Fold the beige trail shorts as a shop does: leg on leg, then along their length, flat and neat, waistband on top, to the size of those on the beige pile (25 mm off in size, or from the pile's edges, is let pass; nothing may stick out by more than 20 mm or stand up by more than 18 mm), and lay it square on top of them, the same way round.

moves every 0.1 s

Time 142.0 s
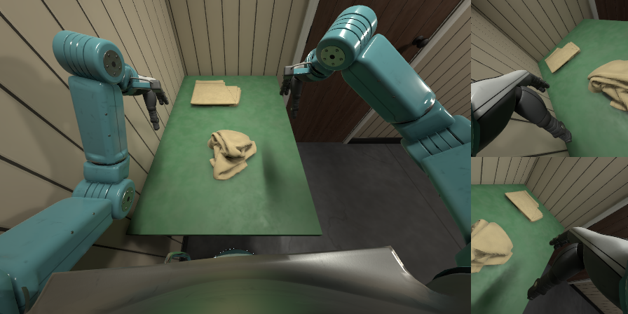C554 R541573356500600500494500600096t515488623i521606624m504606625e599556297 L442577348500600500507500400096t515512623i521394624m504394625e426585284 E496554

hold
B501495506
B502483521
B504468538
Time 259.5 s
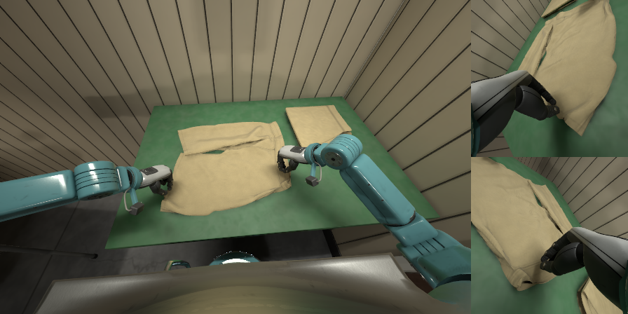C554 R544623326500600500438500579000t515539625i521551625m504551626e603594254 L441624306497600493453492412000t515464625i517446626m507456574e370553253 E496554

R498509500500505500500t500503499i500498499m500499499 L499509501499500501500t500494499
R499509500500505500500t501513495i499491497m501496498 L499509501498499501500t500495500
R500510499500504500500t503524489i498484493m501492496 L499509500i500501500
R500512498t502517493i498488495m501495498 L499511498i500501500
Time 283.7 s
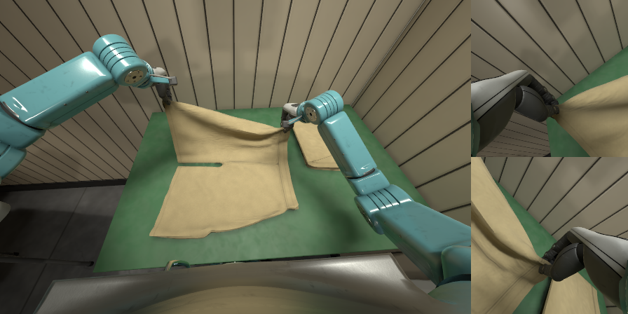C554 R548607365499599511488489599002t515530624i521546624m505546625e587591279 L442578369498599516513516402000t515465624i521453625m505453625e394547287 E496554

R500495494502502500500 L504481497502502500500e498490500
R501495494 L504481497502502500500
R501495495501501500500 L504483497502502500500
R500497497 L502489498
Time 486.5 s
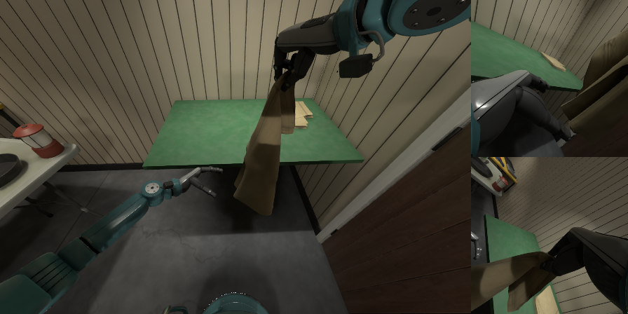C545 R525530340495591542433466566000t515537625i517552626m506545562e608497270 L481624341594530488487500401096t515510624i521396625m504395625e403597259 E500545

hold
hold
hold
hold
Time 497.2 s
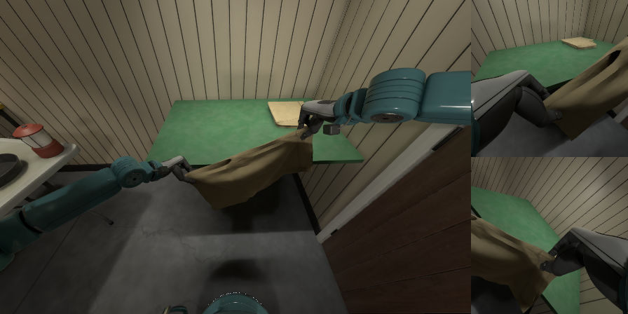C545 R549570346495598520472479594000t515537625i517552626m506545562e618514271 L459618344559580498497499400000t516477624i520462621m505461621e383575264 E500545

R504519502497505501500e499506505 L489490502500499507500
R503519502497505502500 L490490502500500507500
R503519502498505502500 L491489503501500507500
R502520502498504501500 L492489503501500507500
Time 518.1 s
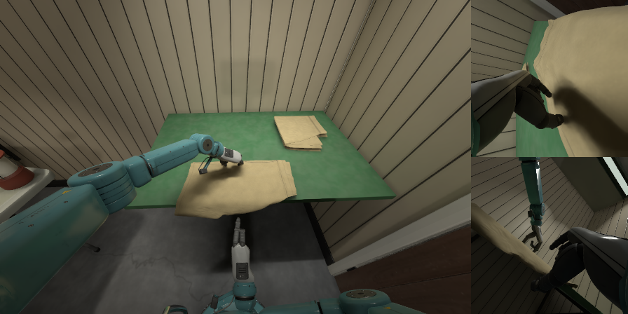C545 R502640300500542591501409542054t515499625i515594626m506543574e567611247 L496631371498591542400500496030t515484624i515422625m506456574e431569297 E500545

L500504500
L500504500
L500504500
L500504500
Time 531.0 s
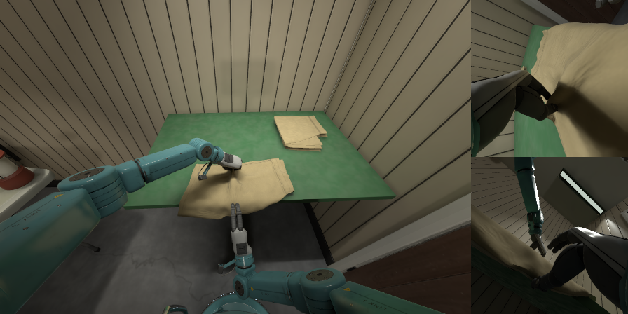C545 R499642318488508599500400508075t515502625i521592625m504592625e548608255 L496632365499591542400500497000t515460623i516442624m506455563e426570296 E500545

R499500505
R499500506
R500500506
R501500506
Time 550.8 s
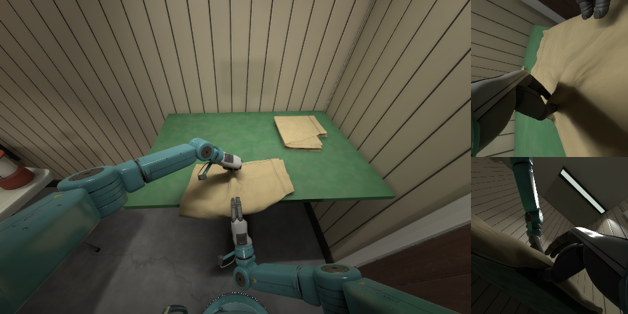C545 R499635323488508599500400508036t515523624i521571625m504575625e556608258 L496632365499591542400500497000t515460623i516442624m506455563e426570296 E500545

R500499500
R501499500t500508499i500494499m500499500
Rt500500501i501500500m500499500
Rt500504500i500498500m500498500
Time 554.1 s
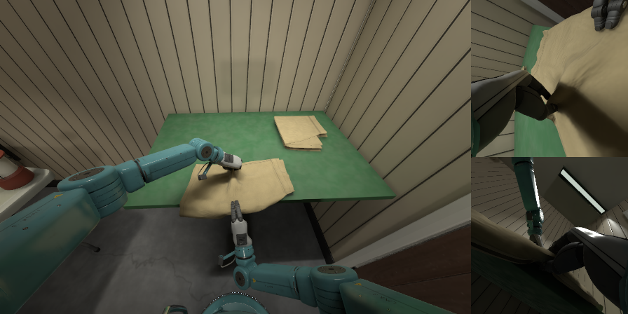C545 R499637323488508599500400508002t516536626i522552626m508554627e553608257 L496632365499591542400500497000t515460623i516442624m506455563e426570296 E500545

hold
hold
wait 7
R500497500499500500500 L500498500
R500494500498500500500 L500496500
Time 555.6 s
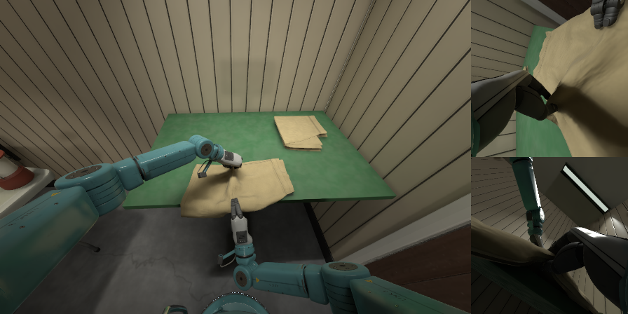C545 R499632323488512599499401512002t516536626i521552626m509553627e561608259 L496629365499591542400500497000t515460623i516442624m506455563e425569296 E500545

R500486501498499499500 L500489500500500499500
R500486501498500499500 L500489500500500497500e494494501
R500486500497500500500 L500489500499500496500
R500486500497500500500 L500488500499500496500
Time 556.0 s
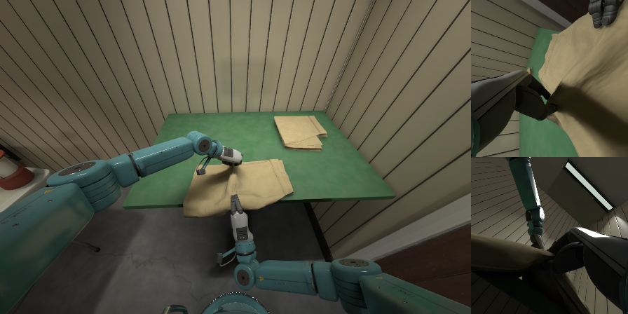C545 R499626323488516598498401516001t516536626i521552626m509553627e567607260 L497624365502591542400503497000t515460623i516442624m506455563e423567297 E500545

R500486500498500500500 L500488500499500496500
R500485500498500500500 L499487500499500496500
R500485500498500500500 L499486500499500496500
R500485500498500499500 L499486500500499496500
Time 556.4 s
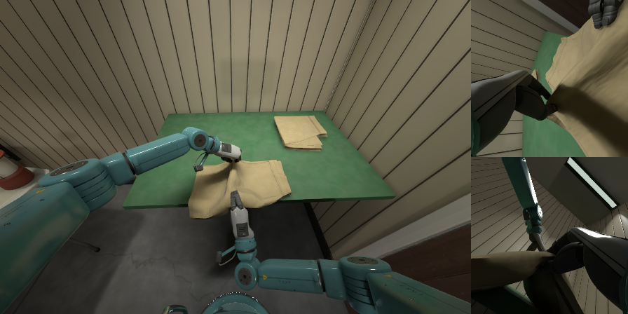C545 R499620323488520597498402520001t516536626i521552626m509553627e571606261 L497619365507591540400509497000t515460623i516442624m506455563e420566297 E500545

R500485500497500499500 L500486500500499496500
R500484500497500500500 L500484500499500496500
R500484501498500500500 L499484501499500496500
R500484500498500500500 L499485500499500496500
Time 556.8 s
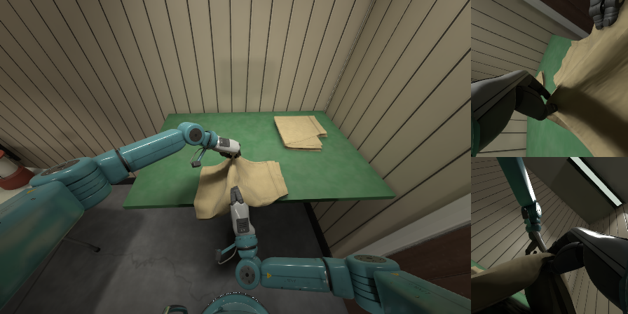C545 R499613324488524596498403524001t516536626i521552626m509553627e574605262 L496613365512591540401515496000t515460623i516442624m506455563e418565296 E500545

R500490500 L500490500
hold
hold
hold
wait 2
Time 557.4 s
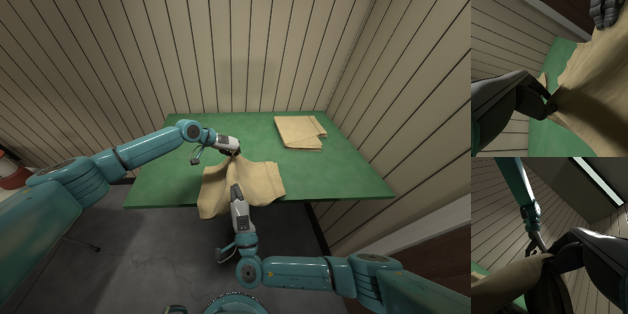C545 R499611324488525596498403525001t516536626i521552626m509553627e575604262 L497610365514591539402517496000t515460623i516442624m506455563e417564296 E500545

R500493500499500499500 L500493500500500498500
R500486500498500499500 L500486500500500497500
R500482500 L500482501500500497500
R500483500499500500500 L500482501500500497500
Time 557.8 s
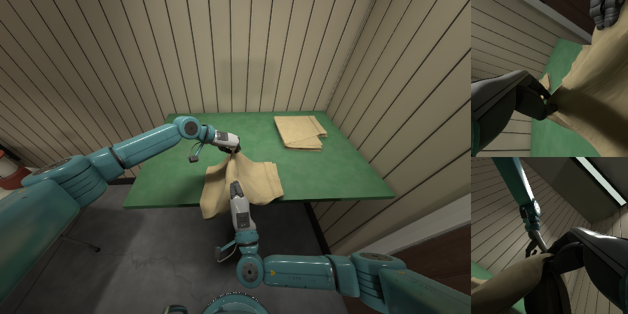C545 R499606324488527596497404526001t516536626i521552626m509553627e577604263 L497605366517590539402520496000t515460623i516442624m506455563e416563296 E500545

R500483501498501500500 L499483501500500497500
R500483501 L499484501500500497500
R500483501499500500500 L500483501499500497500
R501483501499500500500 L500483500499500497500e497493502
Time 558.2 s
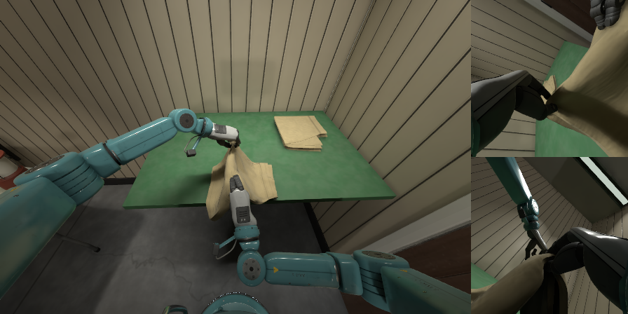C545 R499599324489529595497404529001t516536626i521552626m509553627e578603263 L497598366521590539403524496000t514459623i516442625m506455563e415562297 E500545

R500482501499500500500 L500483501500500496500e496493501
R499483501498500500500 L500484501500501496500
R500483500e500496507 L499484501500501497500
R500483500499501500500 L500484501500500497500
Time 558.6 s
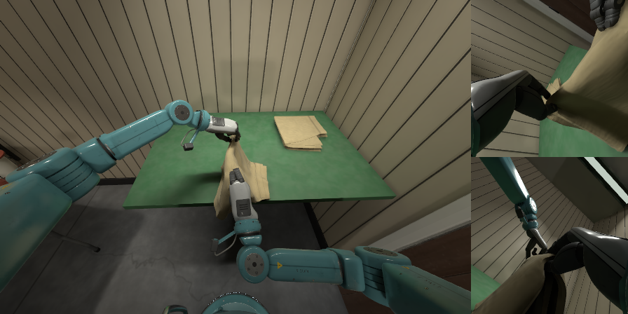C545 R499592324489531594497405531001t516536626i521552626m509553627e578602265 L497591366525589538404529496000t514459623i516442625m506455563e414559297 E500545

R500483501499501499500 L500483501500500497500
R500483501 L499483501499500496500
R500483501499500500500 L499483501499500496500
R500483501 L500484501500500496500
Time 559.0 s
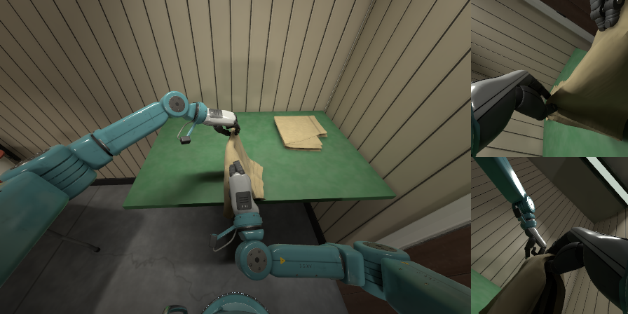C545 R499585325490533594497405532001t516536626i521552626m509553627e578601267 L497584367530588538406534496000t514459623i516442625m506455563e413558297 E500545

R500483501499501500500 L500483501500500496500
R500483500 L500484501500500496500
R500483500e496496507 L499484502500500497500
R500483501499501500500e497495508 L499484501500500497500
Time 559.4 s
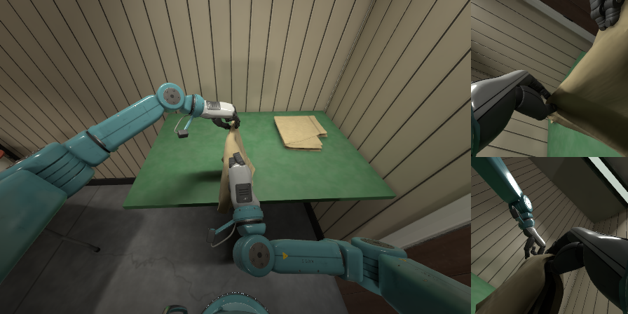C545 R499578325491533594497406533001t516536626i521552626m509553627e576600269 L497577367535586538408539496000t514459623i516442625m506455563e413556297 E500545

R500483501e495496507 L500484501499501496500
R500483501 L500483501499501496500
R500483501 L500483501500500496500
R500484501499501500500 L500484502500500496500
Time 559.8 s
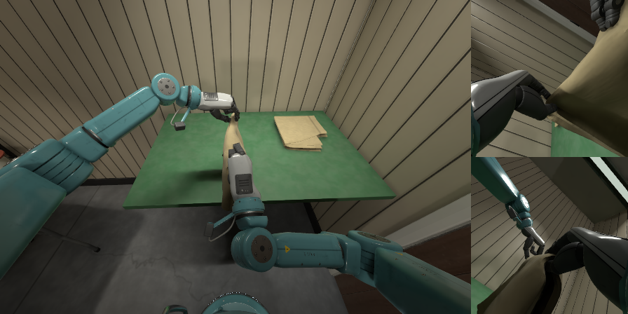C545 R499571326492534594498406534001t516536626i521552626m509553627e574598272 L497570368539584537410544496000t514459623i516442625m506455563e413555298 E500545

R500483501 L499484502500500496500i505529486
R500483501 L500484501500500496500
R500483501499500500500 L499484501500500496500
R500484501e493495509 L499484501500500496500t505473487i505529485e500493502
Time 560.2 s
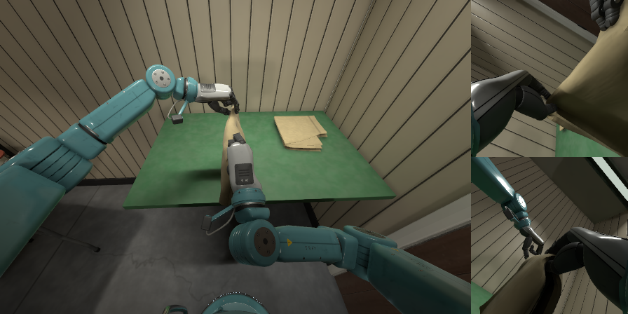C545 R499564326492536593498407536001t516536626i521552626m509553627e571597274 L497563369544582537413549496000t514459623i516442625m506455563e413554298 E500545

R500483501499501500500e493494510 L499484502499500497500
R500484501 L500485502499500497500
R500490500 L501490501
L500497500
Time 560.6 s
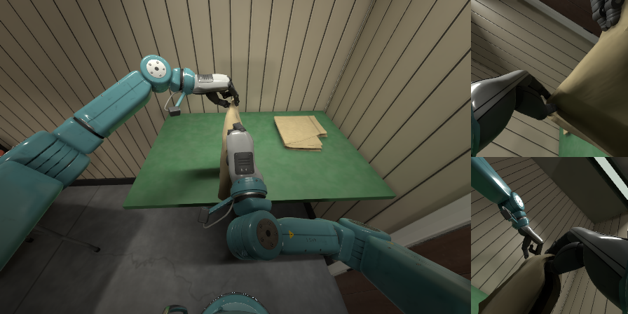C545 R499558326493537593498407537001t516536626i521552626m509553627e569595277 L497558369548580536415552496000t514459623i517442625m506455563e413551299 E500545

hold
hold
hold
R500500500
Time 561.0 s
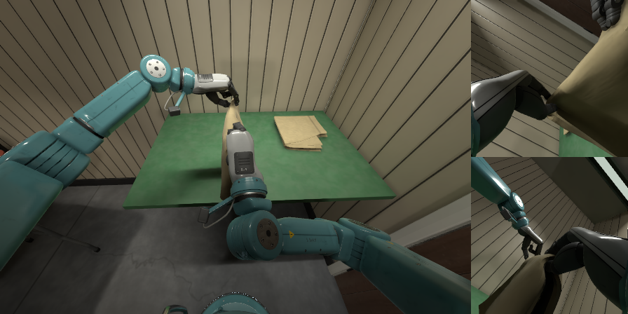C545 R499558326493537593498407537001t516536626i521552626m509553627e569595277 L497558369548580536415552496000t514459623i517442625m506455563e413551299 E500545

hold
hold
hold
hold
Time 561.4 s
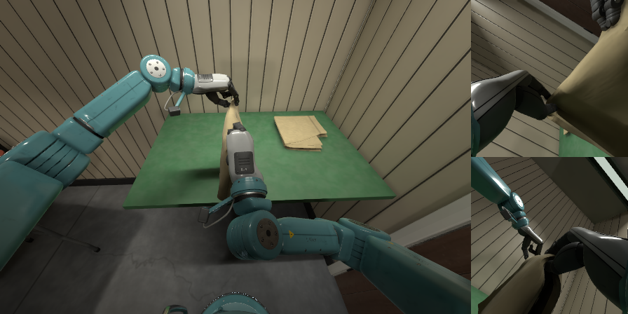C545 R499558326493537593498407537001t516536626i521552626m509553627e569595277 L497558369548580536415552496000t514459623i517442625m506455563e413551299 E500545

L500499500
hold
hold
hold
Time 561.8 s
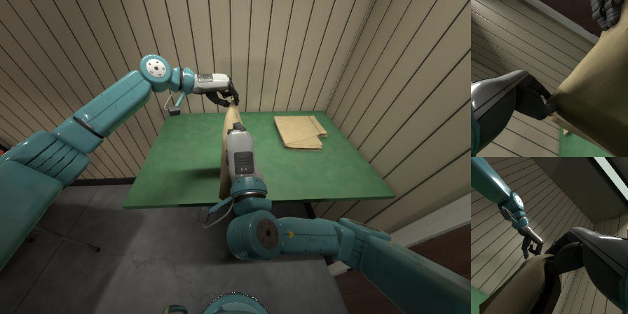C545 R499558326493537593498407537001t516536626i521552626m509553627e569595277 L497558369548580536415552496000t514459623i517442625m506455563e413551299 E500545

hold
hold
hold
hold
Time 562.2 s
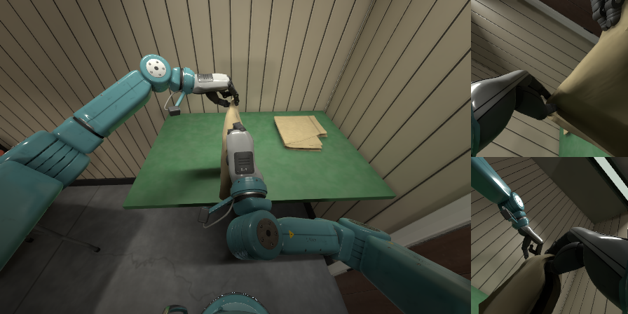C545 R499558326493537593498407537001t516536626i521552626m509553627e569595277 L497558369548580536415552496000t514459623i517442625m506455563e413551299 E500545

hold
hold
hold
hold
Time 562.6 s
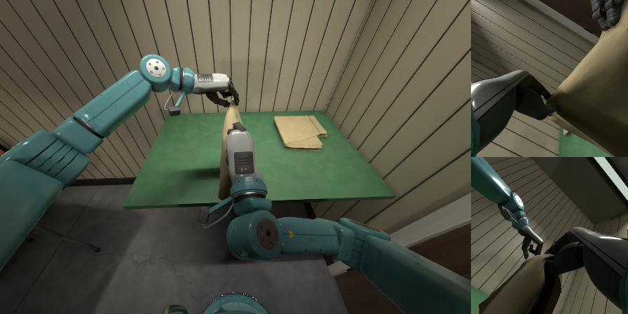C545 R499558326493537593498407537001t516536626i521552626m509553627e569595277 L497558369548580536415552496000t514459623i517442625m506455563e413551299 E500545

hold
hold
hold
hold
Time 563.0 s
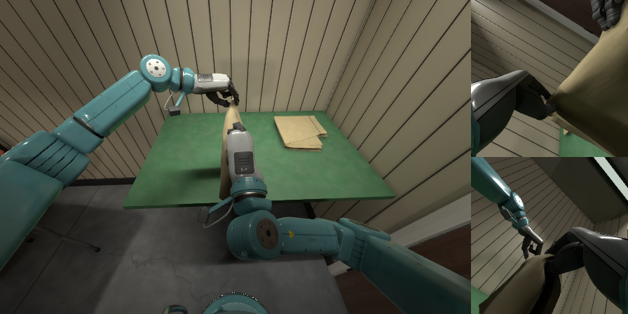C545 R499558326493537593498407537001t516536626i521552626m509553627e569595277 L497558369548580536415552496000t514459623i517442625m506455563e413551299 E500545

hold
hold
hold
hold
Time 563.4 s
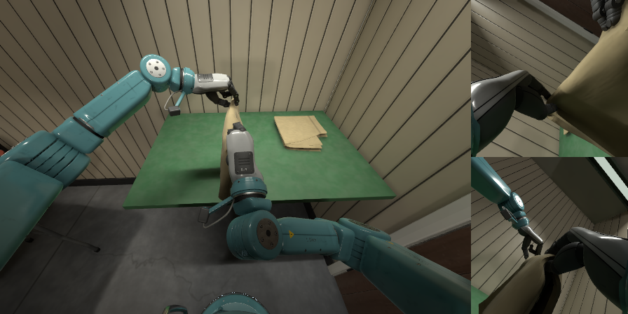C545 R499558326493537593498407537001t516536626i521552626m509553627e569595277 L497558369548580536415552496000t514459623i517442625m506455563e413551299 E500545

hold
hold
hold
B501500498
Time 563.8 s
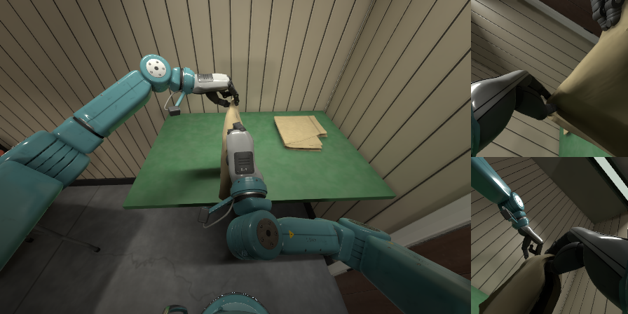C545 R499558326493537593498407537001t516536626i521552626m509553627e569595277 L497558369548580536415552496000t514459623i517442625m506455563e413551299 E500545

B507501491
B516501480
B525502468
B533503458
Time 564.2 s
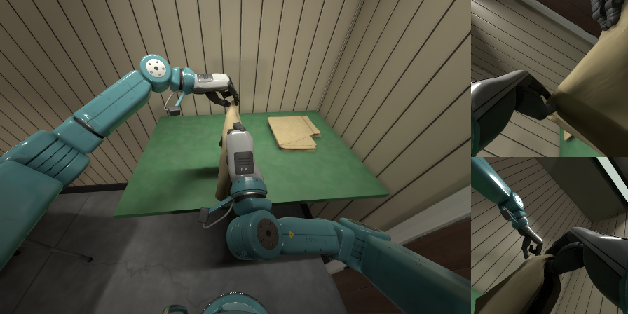C545 R499558326493537593498407536001t516536626i521552626m509553627e569595278 L497557369548580536415552496000t514459623i517442625m506455563e413551299 E500545

B541503448
B547502440
B552502433
B555502428
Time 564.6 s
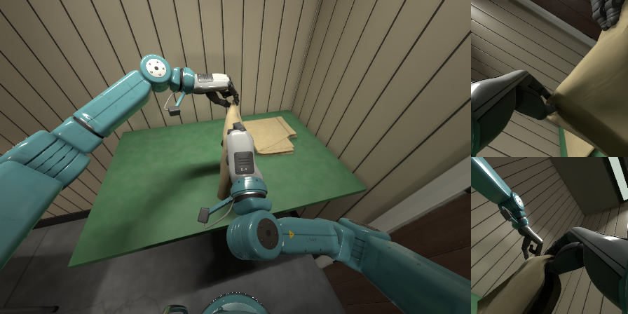C545 R499558326493537593498407537001t516536626i521552626m509553627e569595277 L497558369548580536415552496000t515459623i517442625m506455563e413551299 E500545

B558502426
B559503425
B558503425
B556502428
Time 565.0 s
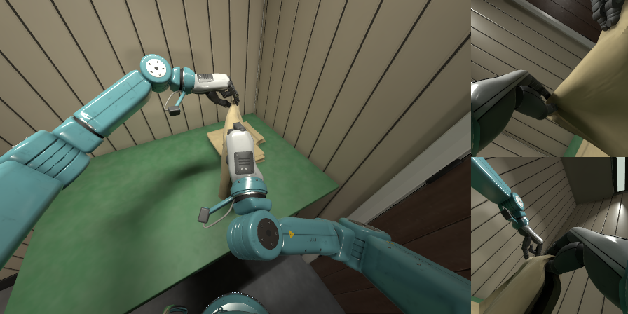C545 R499558326493537593498407537001t516536626i521552626m509553627e569595277 L497558369548580535415552496000t515459623i517442625m506455563e413551298 E500545

B552502432
B547502438
B541502446
B535502456
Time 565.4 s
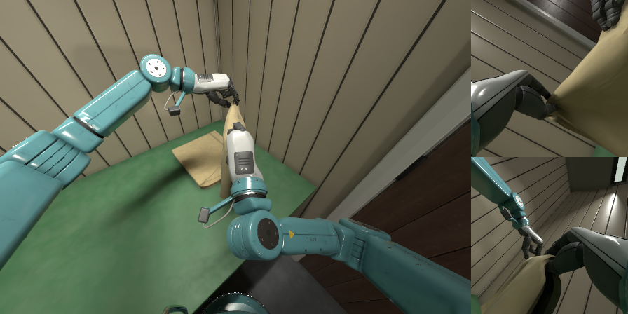C545 R499558326493537593498407537001t516536626i521552626m509553627e569595277 L497558369548581535415552496000t515459623i516442625m506455563e413551298 E500545

B527502466
B518502477
B508501489
hold
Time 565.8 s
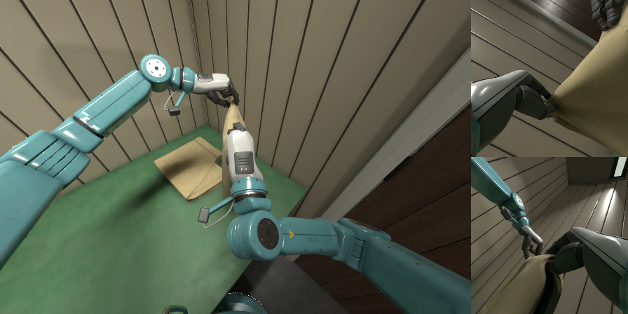C545 R499558326493537593498407537001t515536626i521552626m509553627e569595277 L497558369548581535415552496000t516459623i516442625m506455563e413551298 E500545

hold
hold
hold
hold
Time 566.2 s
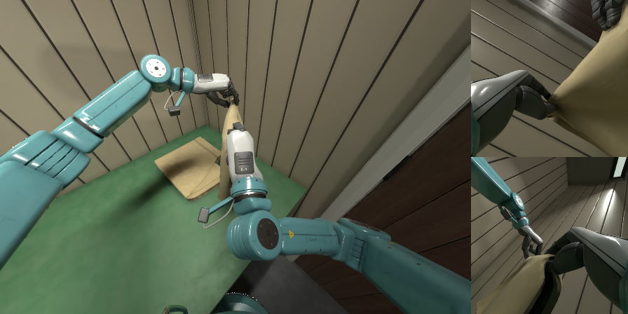C545 R499558326493537593498407537001t515536626i521552626m509553627e569595277 L497558369548580536415552496000t516459623i516442625m506455563e413551299 E500545

hold
hold
L500500500
hold
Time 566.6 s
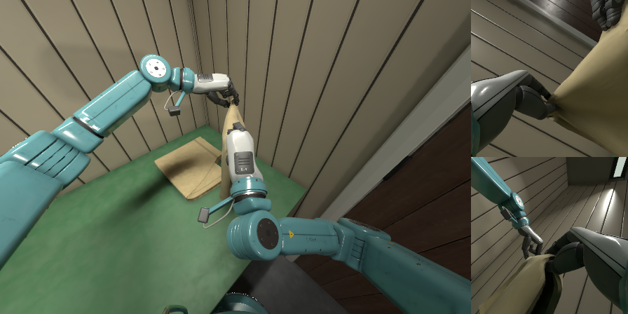C545 R499558326493537593498407537001t515536626i521552626m509553627e569595277 L497558369548580536415552496000t516459623i516442625m506455563e413551299 E500545

hold
hold
hold
hold
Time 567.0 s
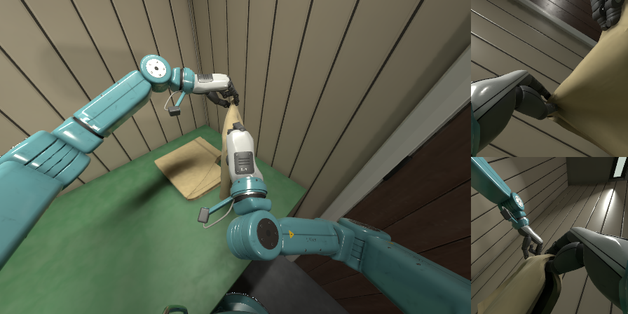C545 R499558326493537593498407537001t515536626i521552626m509553627e569595277 L497558369548580536415552496000t516459623i516442625m506455563e413551299 E500545

hold
hold
hold
hold
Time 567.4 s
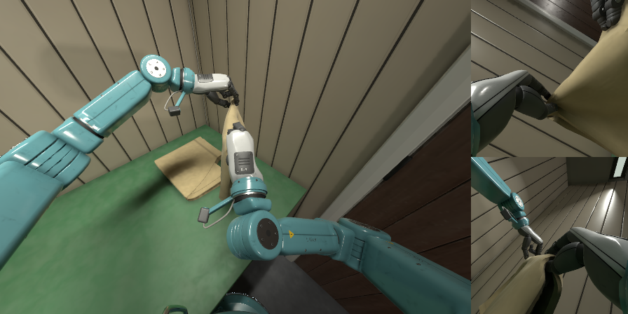C545 R499558326493537593498407537001t515536626i521552626m509553627e569595277 L497558369548580536415552496000t516459623i516442625m506455563e413551299 E500545

hold
hold
hold
hold
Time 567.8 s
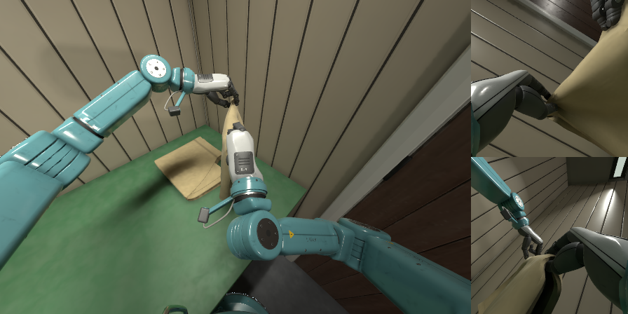C545 R499558326493537593498407537001t515536626i521552626m509553627e569595277 L497558369548580536415552496000t516459623i516442625m506455563e413551299 E500545

hold
hold
hold
hold
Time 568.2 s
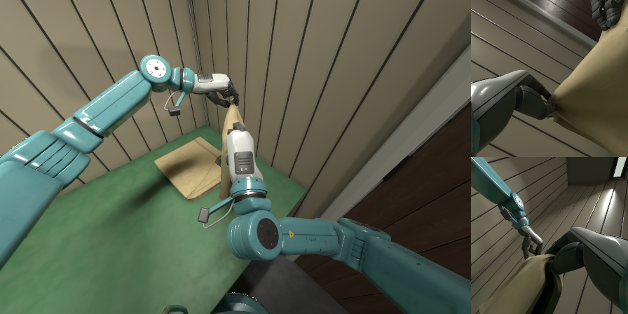C545 R499558326493537593498407537001t515536626i521552626m509553627e569595277 L497558369548580536415552496000t516459623i516442625m506455563e413551299 E500545

hold
hold
hold
hold
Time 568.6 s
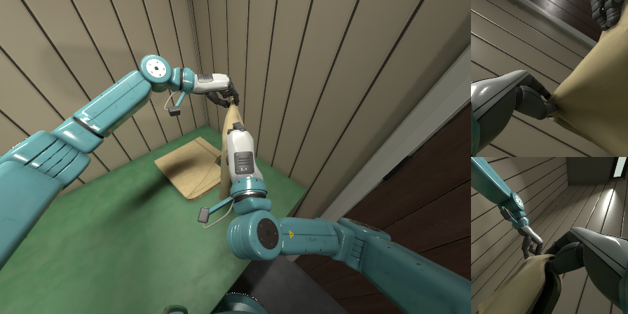C545 R499558326493537593498407537001t515536626i521552626m509553627e569595277 L497558369548580536415552496000t516459623i516442625m506455563e413551299 E500545

hold
hold
hold
hold
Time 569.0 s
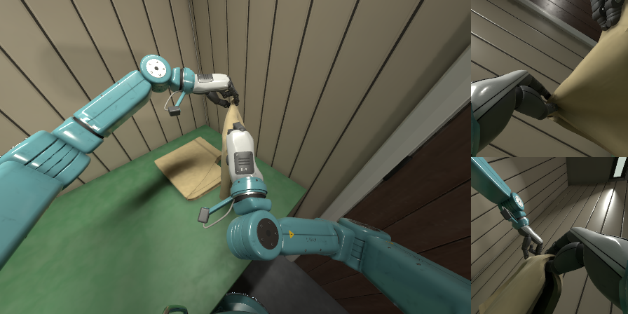C545 R499558326493537593498407537001t515536626i521552626m509553627e569595277 L497558369548580536415552496000t516459623i516442625m506455563e413551299 E500545

hold
hold
hold
hold
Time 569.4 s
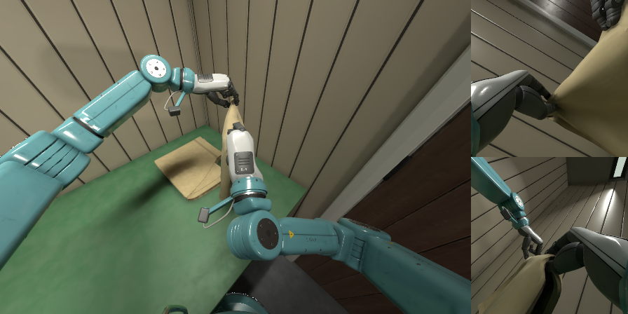C545 R499558326493537593498407537001t515536626i521552626m509553627e569595277 L497558369548580536415552496000t516459623i516442625m506455563e413551299 E500545

hold
hold
hold
hold
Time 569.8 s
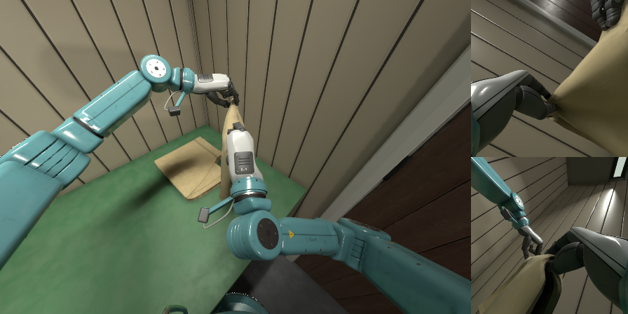C545 R499558326493537593498407537001t515536626i521552626m509553627e569595277 L497558369548580536415552496000t516459623i516442625m506455563e413551299 E500545

hold
R500500503500499500500 L498500503500498499500
R499500507500497500500 L495500506500497499500
R499500509500496500500 L493500508501496499500
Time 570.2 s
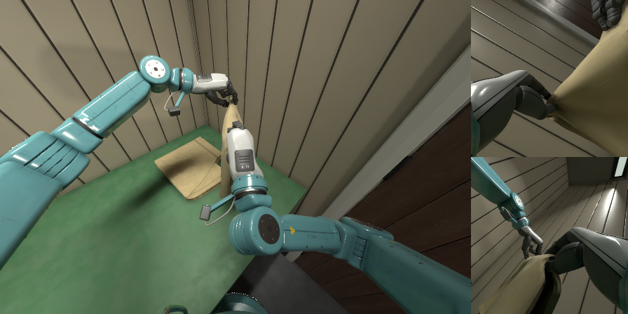C545 R498558328491537593497407536001t516536626i521552626m509553627e570595278 L496558371547580537416553493000t516459623i516442625m506455563e413551299 E500545

R500500509499496500500 L493500508501496498500
R500499510499496500500 L494500508501496498500
R499499511500496500500 L493500509501496498500
R499500511500497500500 L492499510500496498500
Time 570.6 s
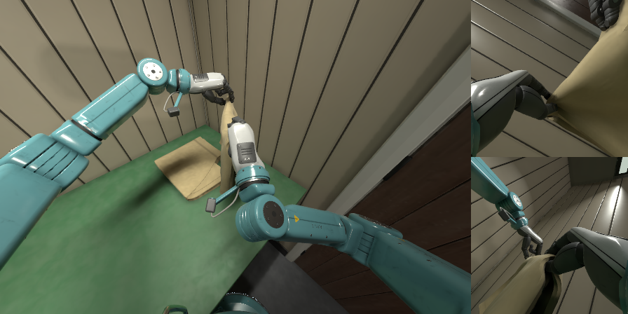C545 R498558333486537592495407537001t516536626i521552626m509553627e573593279 L493558375547578541418556489000t515459623i516442625m506455563e412552298 E500545

R499500511500497500500 L492499510500495498500
R498500512500495499500 L492500511501495498500
R499500513500494499500e512490506 L491501511501494498500
R499499514499495500500e511490506 L491500512501494498500
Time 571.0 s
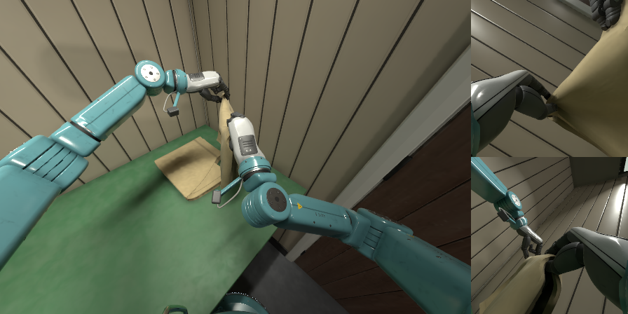C545 R497558338480538590492407537001t516536626i521552626m509553627e577590281 L489558380546577545420558482000t515459623i516442625m506455563e411553298 E500545

R499499515499495500500e510491505 L490500512501494498500
R499500515499494500500e510492504 L489500513501494497500
R499500516500494500500e510492504 L489500513501494497500
R499500517500495500500e508492505 L490500513501494497500
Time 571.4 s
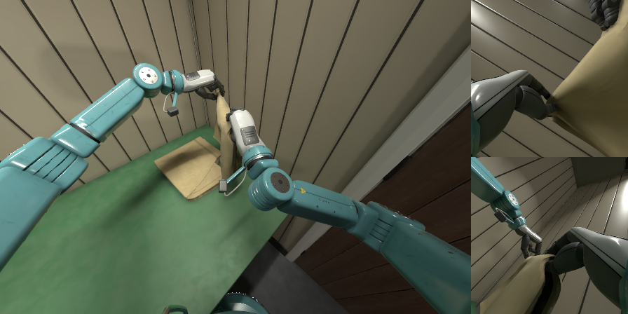C545 R496558345473538588489408537001t516536626i521552626m509553627e581587282 L484558386545574550424561477000t515459623i517442625m506455563e411554297 E500545

R499499516500495500500 L489500513501493498500
R499499516499494499500 L489500513501493498500
R499500517499494499500 L489499513501493497500
R498499518500494500500 L489500513501493497500
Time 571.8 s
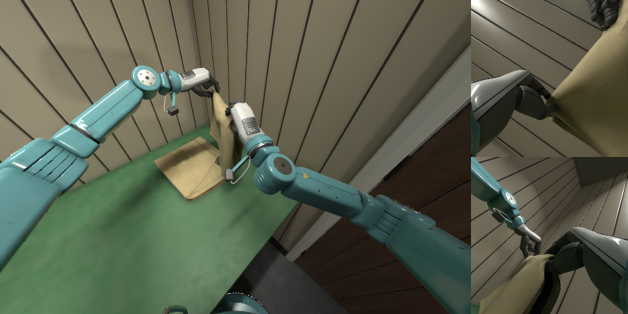C545 R496558352466539585485408536001t516536626i521552626m509553627e584583284 L480558392542572555430564470000t515459623i517442625m506455563e411554297 E500545

R498500518500494500500 L489500514501493497500
R499500518499494500500 L489500514501494497500
R499500518499494500500 L489500513501494498500
R499499518500494500500e503489506 L489500513501493498500
